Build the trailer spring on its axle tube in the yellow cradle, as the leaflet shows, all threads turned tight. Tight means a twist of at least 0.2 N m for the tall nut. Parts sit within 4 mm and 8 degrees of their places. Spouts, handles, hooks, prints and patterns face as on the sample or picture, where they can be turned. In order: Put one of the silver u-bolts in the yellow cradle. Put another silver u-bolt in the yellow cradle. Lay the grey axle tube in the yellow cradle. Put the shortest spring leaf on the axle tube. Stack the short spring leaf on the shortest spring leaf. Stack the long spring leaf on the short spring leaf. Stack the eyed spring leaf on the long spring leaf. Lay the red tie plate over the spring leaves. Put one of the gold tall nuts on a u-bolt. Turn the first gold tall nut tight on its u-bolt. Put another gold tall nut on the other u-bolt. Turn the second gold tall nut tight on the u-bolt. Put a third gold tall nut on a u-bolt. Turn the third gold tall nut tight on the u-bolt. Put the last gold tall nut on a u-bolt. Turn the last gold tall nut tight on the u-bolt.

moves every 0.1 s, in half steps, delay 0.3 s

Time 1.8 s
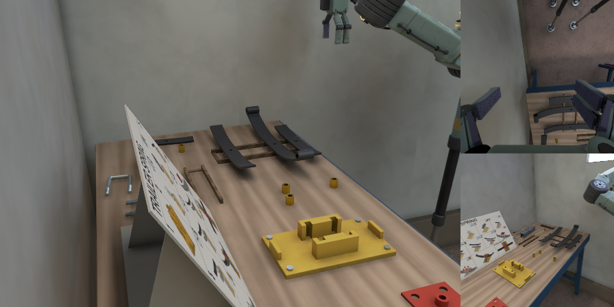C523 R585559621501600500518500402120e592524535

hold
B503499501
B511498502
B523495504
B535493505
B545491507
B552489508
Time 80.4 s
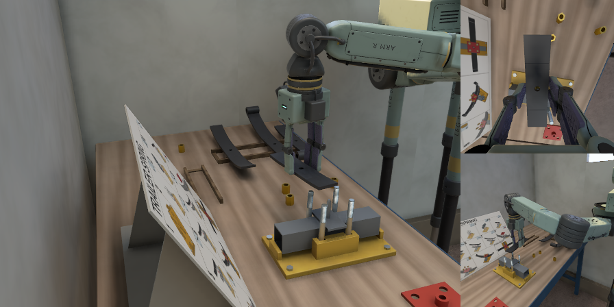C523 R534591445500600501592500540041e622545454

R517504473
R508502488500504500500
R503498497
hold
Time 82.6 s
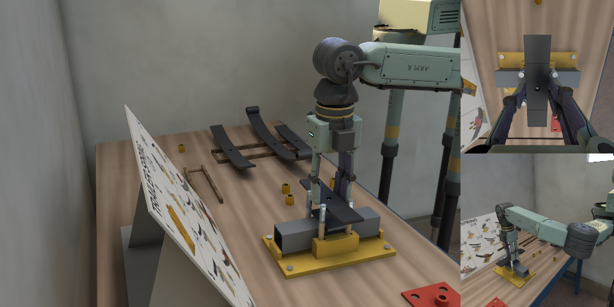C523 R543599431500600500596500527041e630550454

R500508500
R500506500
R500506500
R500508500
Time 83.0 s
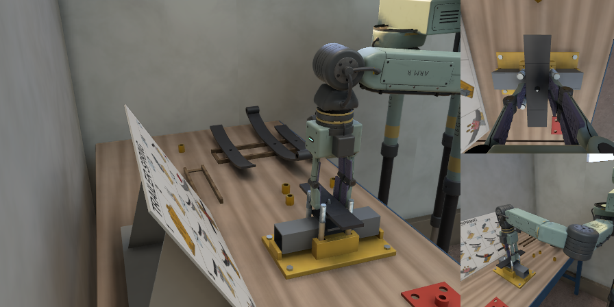C523 R543602431500600501596500527041e630552454

R499508502
R501508503
R502506501
R500508500
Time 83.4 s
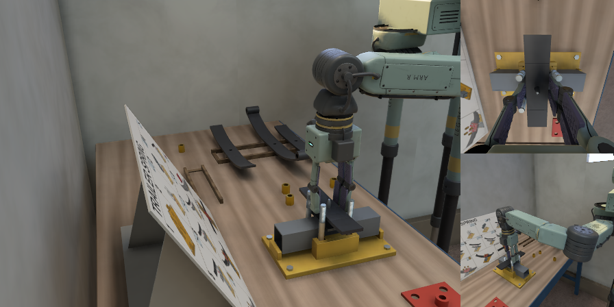C523 R543604431500600500596500527041e630553454

R500508500
R500508500
R500508500
R500508500
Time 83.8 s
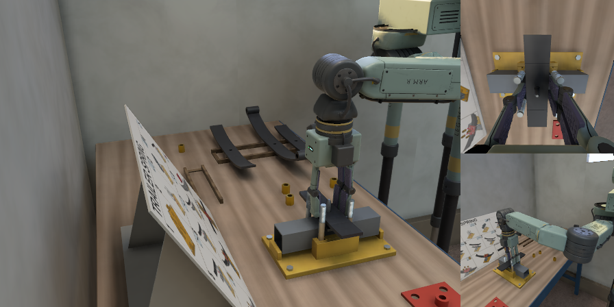C523 R543606431500600501596500527041e631554454

R500506500
hold
hold
R500498500500500500500
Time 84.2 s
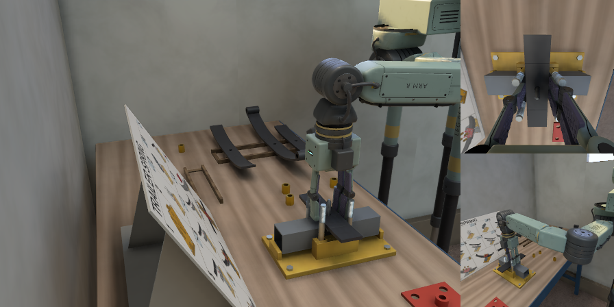C523 R543608431500600501596500527041e631555454

hold
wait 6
R500500500500500500513
hold
hold
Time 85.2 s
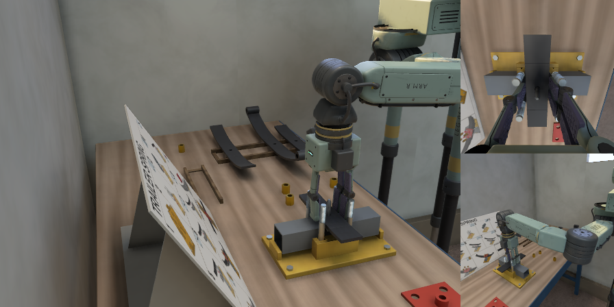C523 R543608431500600501596500527041e630555454

hold
hold
hold
hold
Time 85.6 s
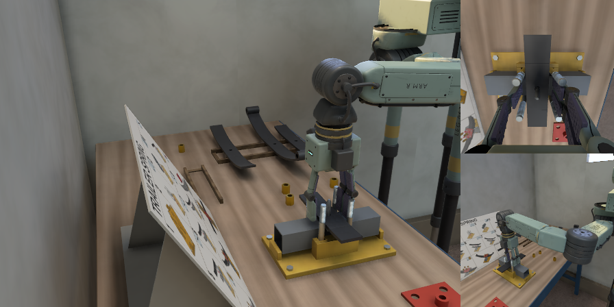C523 R543608431500600501596500527054e630555454

hold
R500496500
R500494500
hold
R500498500498500499500
R500500500
hold
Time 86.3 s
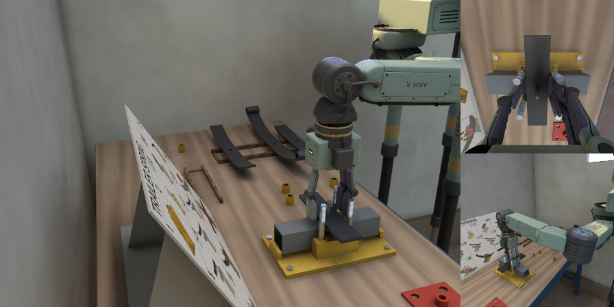C523 R543607431500600501596500527054e630555454

R500498500
R500492500
R500472500
R499448502
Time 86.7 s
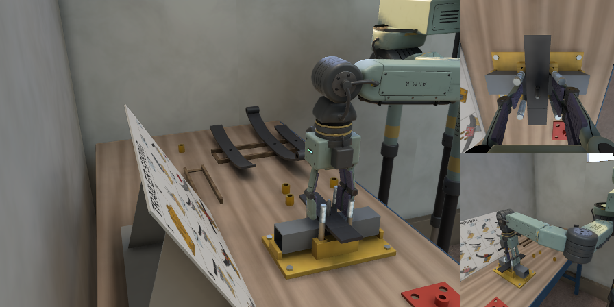C523 R543607431500600501596500527054e630554454

R501440503
R499444502
R500460500
R500478500
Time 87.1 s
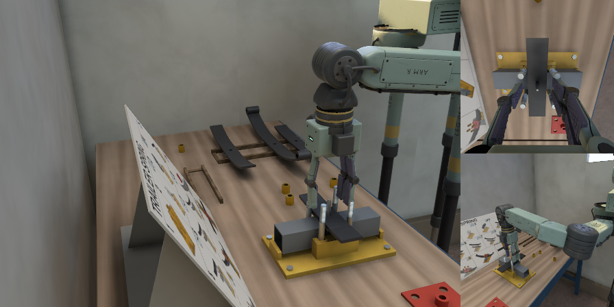C523 R543599431500600500596500527054e630551454

R500492500
hold
hold
hold
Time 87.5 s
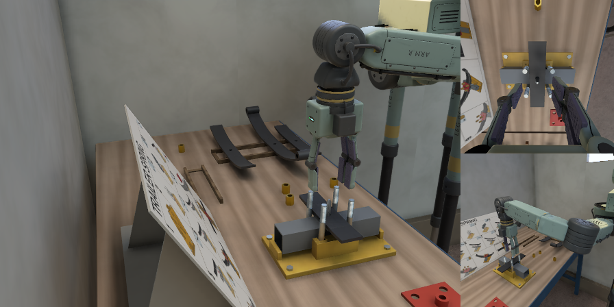C523 R543592431500600501596500527054e629547455

hold
hold
R501504498
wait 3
B498500499
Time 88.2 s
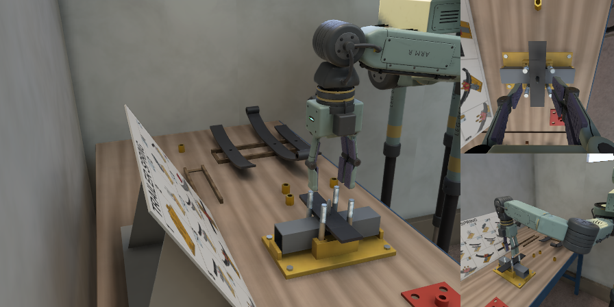C523 R543592431500600501596500527054e629547455

B489502496
B476505492
B465507489
B466506489
B479504493
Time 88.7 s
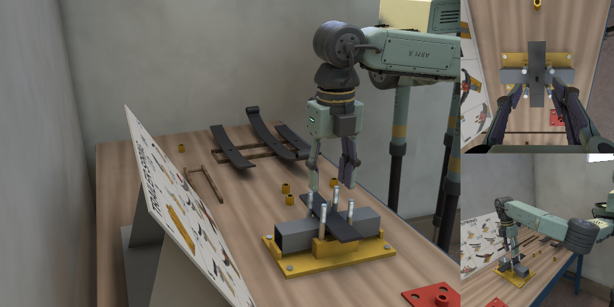C523 R544593432500600501597499526054e630547455

hold
hold
hold
hold
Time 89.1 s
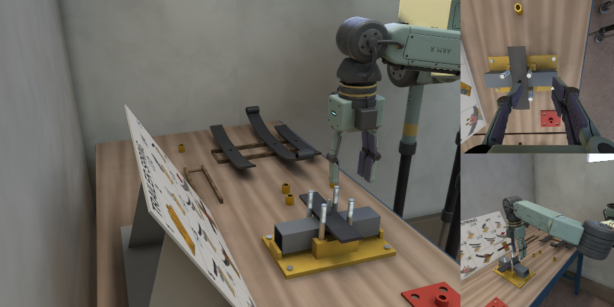C523 R554592437500600500597500523054e640547458

hold
hold
R492496510
R479494524
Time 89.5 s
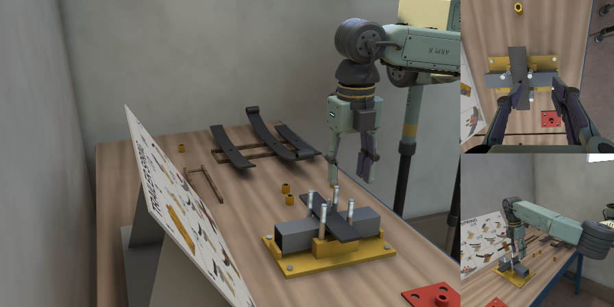C523 R553592437500600501597500523054e640547457

R457494545
R441496564
R430498581
R422500595500498500504
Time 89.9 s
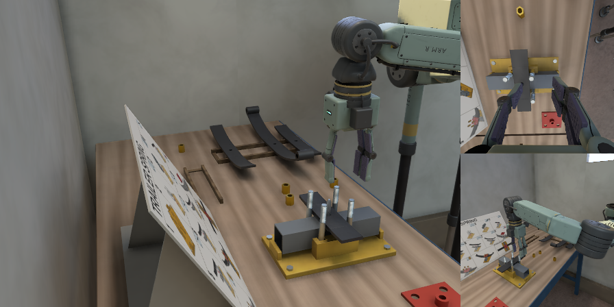C523 R551592439500600501597500523054e638546457

R424504605
R431508610
R444510613
R455512620
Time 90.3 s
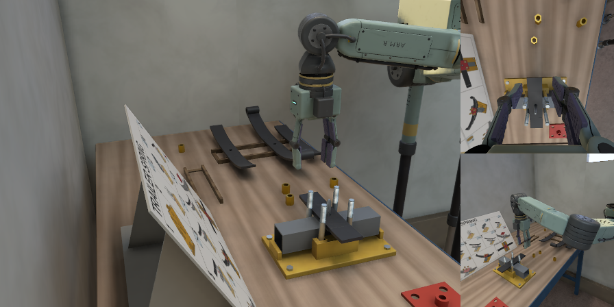C523 R537591456501600500597499524054e626544457

R472516620501498503500
R486516624
R498518629
R512518628
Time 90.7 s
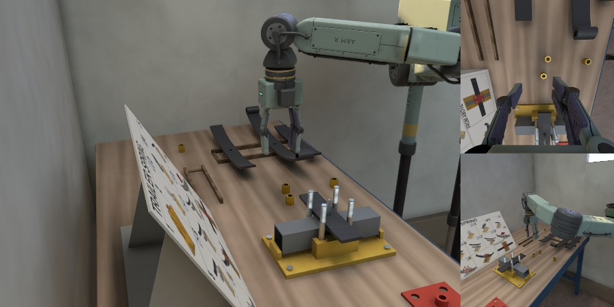C523 R524593481501600500597499524057e611542458

R525520623503498499500
R536520623
R542520619
R547522617
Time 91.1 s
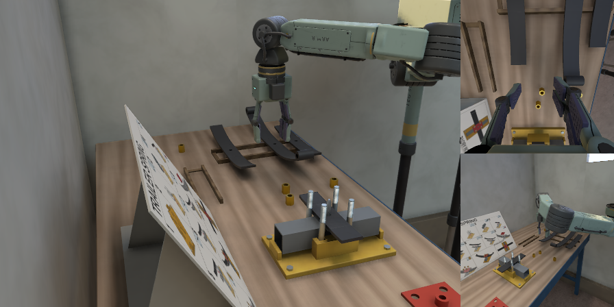C523 R523597508500600499597500525058e600540461

R552524615
R555524612
R554524605
R549524592e435506538
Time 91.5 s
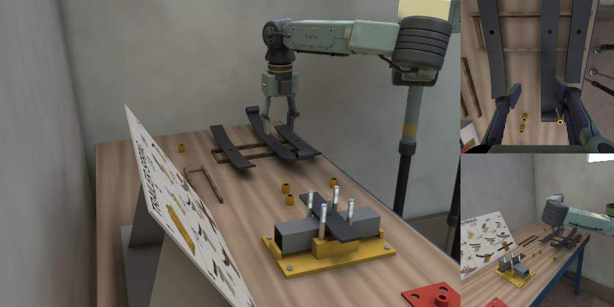C523 R532602534500600500597500526058e590537465

R540520571e438528529
R527514550502498501500e454526522
R516508528
R507504514
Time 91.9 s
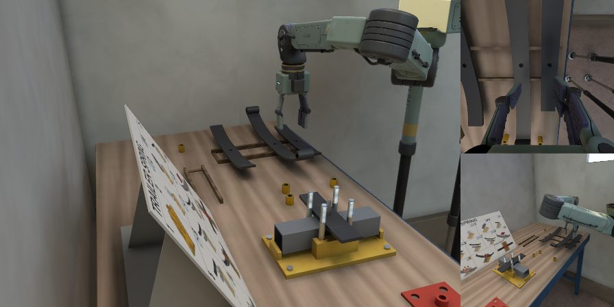C523 R543607557500600499597500526058e576536473

R502502505
hold
hold
hold
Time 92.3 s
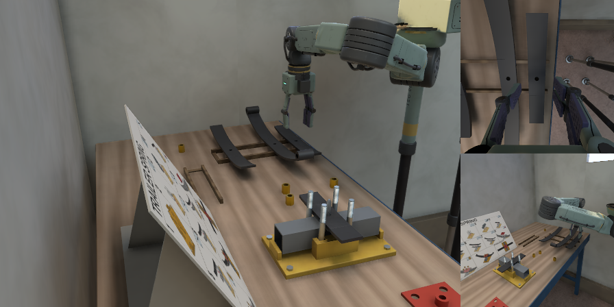C523 R548609564499600500596501527058e569539477

R498510499501500498500
R498522499
R498536499
R498546499
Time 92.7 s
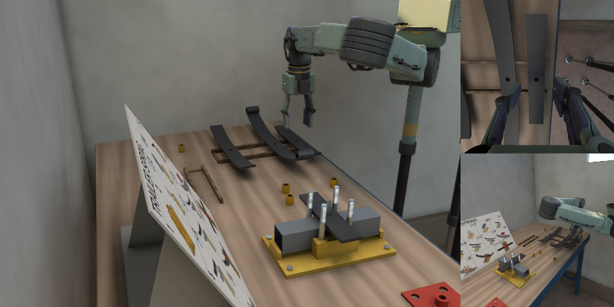C523 R548609565500600500596500527058e569539477

R498544499
R500534500
R500520500
R500510500
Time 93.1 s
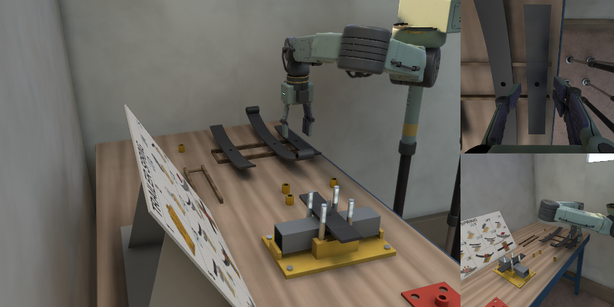C523 R547618564501600500596499527058e567542477

R500504500
hold
hold
R500500500500500500472
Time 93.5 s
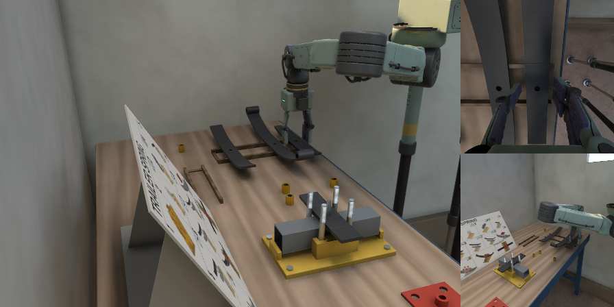C523 R547622564500600500596500527058e566544477

hold
hold
hold
hold
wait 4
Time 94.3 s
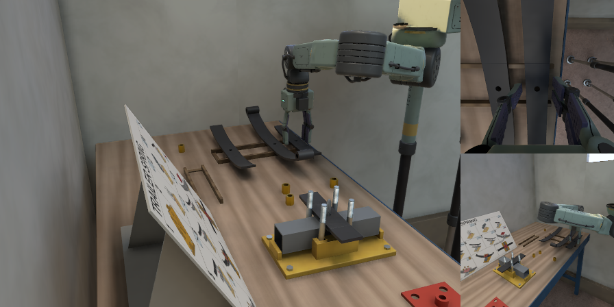C523 R547622565500600500596500527052e566544477

hold
hold
hold
hold
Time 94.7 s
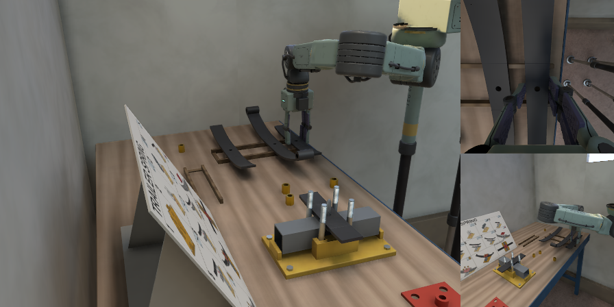C523 R547622565500600500596500527041e566544477

hold
R498486499
R495470496
R483448482
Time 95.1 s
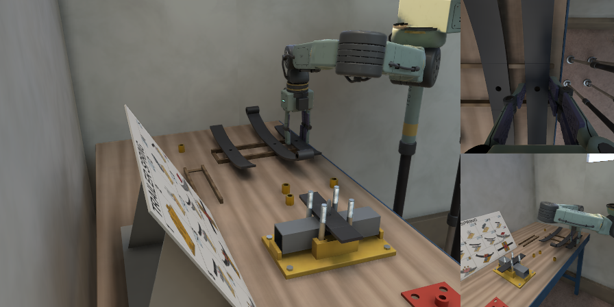C523 R547622565500600500596500527041e566544477

R470430464
R457426437
R451434415
R453444400
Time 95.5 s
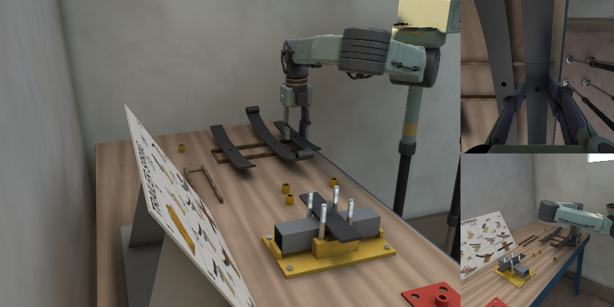C523 R546616563500600500596500527041e569542476

R454452392497500501500
R457460389
R462466389
R466470382
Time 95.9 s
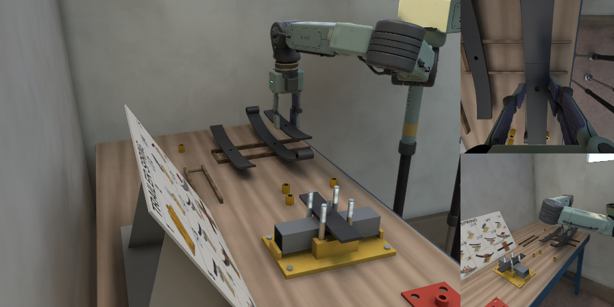C523 R536602546501600501596499527041e582540468

R470474379
R476476380
R483478378
R491482375
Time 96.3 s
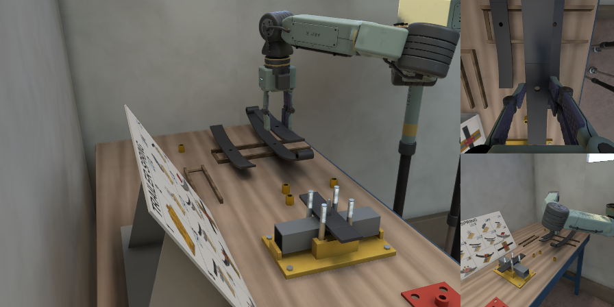C523 R528596525501600501596499526041e595541462

R499484376
R510488376
R517490379
R526492381e545500495
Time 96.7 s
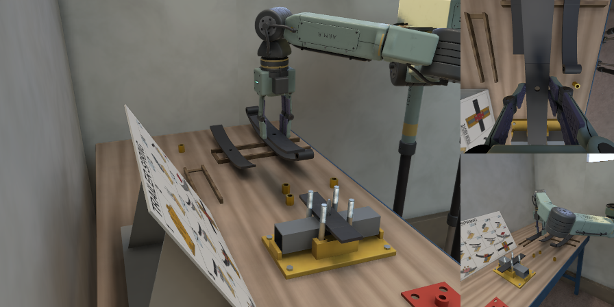C523 R524591495501600501596499526041e605543458

R532496381e549482501
R540498382e549484501
R547502385e544500499
R547508398
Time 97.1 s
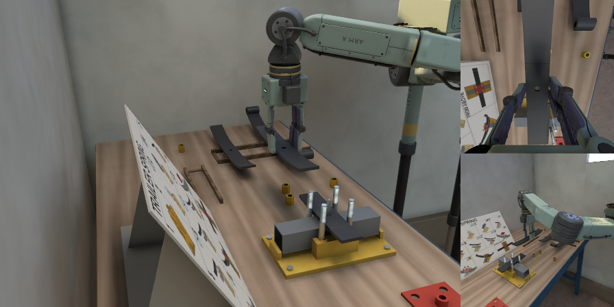C523 R527589468501600501596499526041e615545456

R544510410
R535510432
R525510450
R514506471
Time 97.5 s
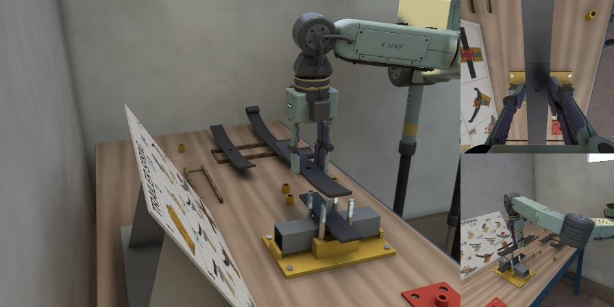C523 R537591444500600501596500527041e625545456

R507500488
hold
R500496500
hold
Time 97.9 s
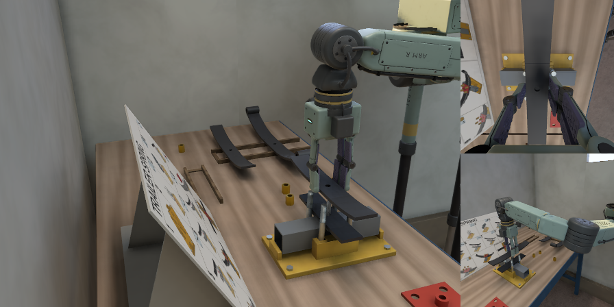C523 R543594432500600501596500527041e629547456

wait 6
R502496501
R506500500
R508502501499498502500
R506504500
R502506501500500500500
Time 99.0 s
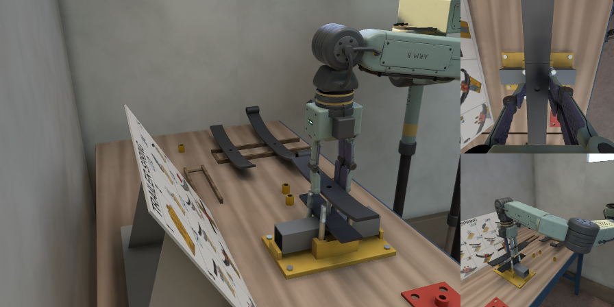C523 R543594432500600500596500527041e629547456

R499508502
R497508501
R498506499
R500506500
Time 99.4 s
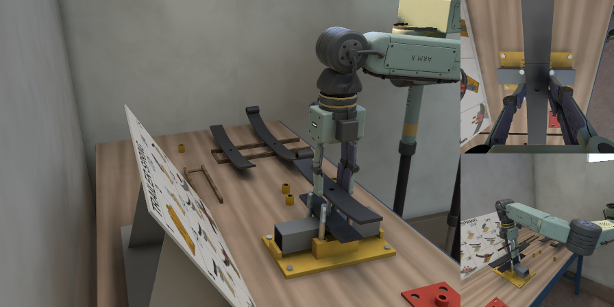C523 R544595432500600500596500528041e631548456

R497508501
R497508501
R497506501
R499506502
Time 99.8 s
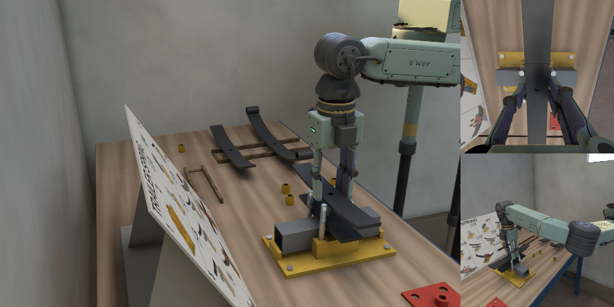C523 R544598431500600500596500527041e630549456

R499508502
R499510502
R499508502
R499508502
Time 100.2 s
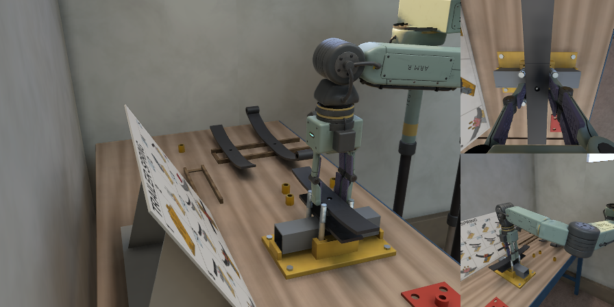C523 R543600431500600500596500527041e630550455

R499508502
R499508502
R501508503
R501508503
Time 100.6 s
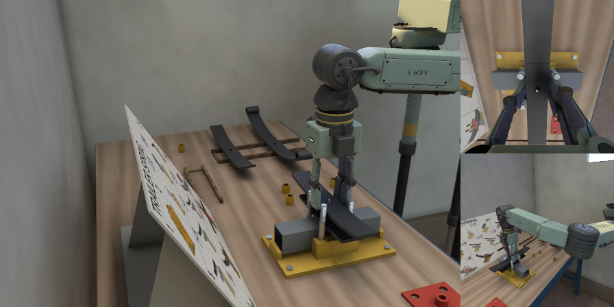C523 R543602431500600500596500527041e630551455

R501508503
R499508502
R499508502
R499506502
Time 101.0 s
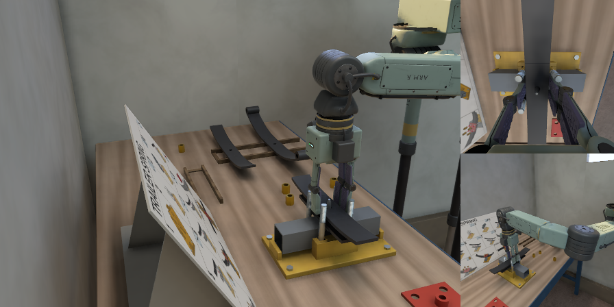C523 R543605431500600500596500527041e631552455

hold
hold
R500496500500500500500
hold
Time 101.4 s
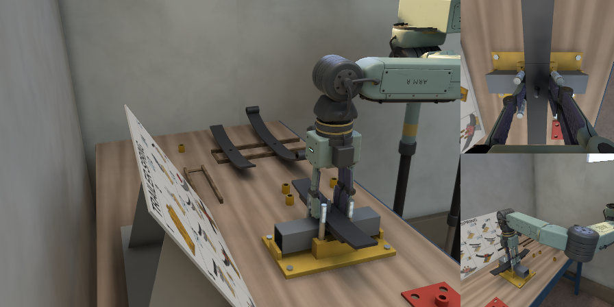C523 R543607431500600501596500527041e631553455

hold
hold
R500500500500500500513
hold
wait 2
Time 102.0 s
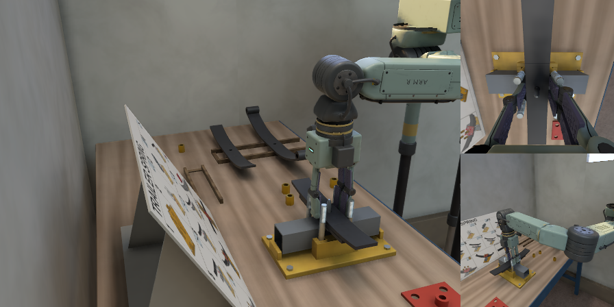C523 R543607431500600501596500527041e630553455

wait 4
R502496501
R502492501
R500494500
hold
